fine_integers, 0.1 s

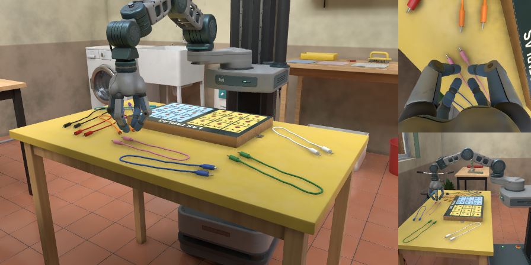R 699 -81 59, 0 0 -100, -16 99 0, 28, tips 0 -24 157, 22 0 156, 0 23 157, -23 0 156. Base. Camera 1471 548 349, -85 -44 -31, -46 89 -1
69923,-8108,5875,-2556,31306,7,2814,0,-2419,15684,2248,0,15636,0,2295,15664,-2252,0,15638,0,0,0

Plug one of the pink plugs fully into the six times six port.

69940,-8120,5890,-2551,31304,9,3210,0,-2559,15724,2511,0,15737,0,2560,15766,-2514,0,15739,3,0,4
